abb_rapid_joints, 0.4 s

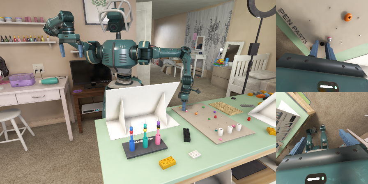R joints 138 43 -107 106 -53 97 -120, 377 -177 404, 0 0 -100, 0 -100 0, 110. L joints 88 118 -121 115 76 -60 -97, 179 524 23, 0 0 -100, 99 -14 0, 23. Torso joints 396. Base. Camera 1187 414 504, -92 -21 -35, -22 98 -1
T_ROB_R: MoveAbsJ [137.8,43.0,-107.4,106.3,-52.8,96.8,-119.9], vmax, fine, tool0;
T_ROB_R: g_MoveTo 110.0;
T_ROB_L: MoveAbsJ [88.0,117.7,-121.2,115.4,75.6,-60.0,-96.8], vmax, fine, tool0;
T_ROB_L: g_MoveTo 23.5;
Set_torso [395.6];
Set_base [0.0,0.0,0.0];

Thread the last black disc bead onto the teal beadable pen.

T_ROB_L: MoveAbsJ [87.9,117.8,-121.0,115.5,75.7,-60.2,-96.9], vmax, fine, tool0;
T_ROB_L: g_MoveTo 0.0;
Set_base [-0.1,0.1,0.0];
